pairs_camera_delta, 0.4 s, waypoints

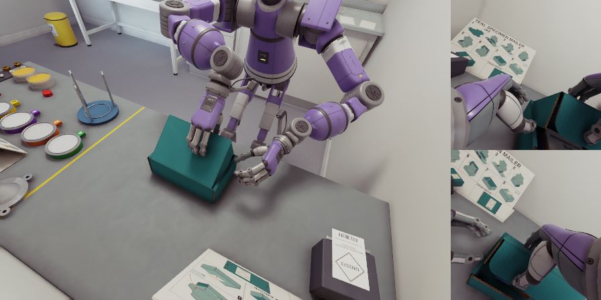R -49 -19 606, -11 71 69, -45 59 -67, 67, tips 16 5 124, 21 86 125, 4 87 125, -13 83 122. L 39 49 609, -94 28 21, -1 -61 79, 45, tips 15 -17 124, 21 -76 126, 4 -77 125, -13 -77 121. Base. Camera 1378, 8 -67 -74

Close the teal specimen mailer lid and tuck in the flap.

R: position x=-3 y=+8 z=+2 rotation rx=+3.5 ry=+1.9 rz=-0.7 grip=-16 thumb thumb_x=-2 thumb_y=+7 thumb_z=+0 index index_x=+0 index_y=-3 index_z=+0 middle middle_x=+0 middle_y=-2 middle_z=+0 ring ring_x=+0 ring_y=-1 ring_z=+0 | L: position x=+40 y=-6 z=-15 grip=-4 thumb thumb_x=+0 thumb_y=-3 thumb_z=+0 index index_x=+0 index_y=+2 index_z=+0 middle middle_x=+0 middle_y=+3 middle_z=+0 ring ring_x=+0 ring_y=+2 ring_z=+0 | base forward=+0 left=+0 turn_left=+0.0
